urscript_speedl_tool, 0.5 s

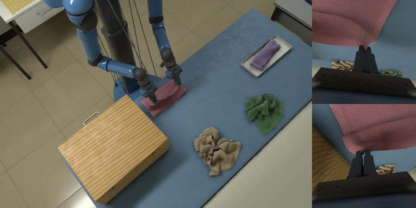R -113 1505 743, 31 88 -37, 76 0 65, 8. L 43 1507 868, 30 87 -38, 77 1 64, 4. Base. Camera 2425, -6 90 43, 100 7 0

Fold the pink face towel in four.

speedl(in_tool([0.148, 0.005, 0.040, 0.00, -0.18, 0.00]), a=5) # right
rq_move(238) # right
speedl(in_tool([0.146, 0.006, 0.035, -0.03, -0.17, 0.01]), a=5) # left
rq_move(255) # left
set_base([0.000, 0.000, 0.000])
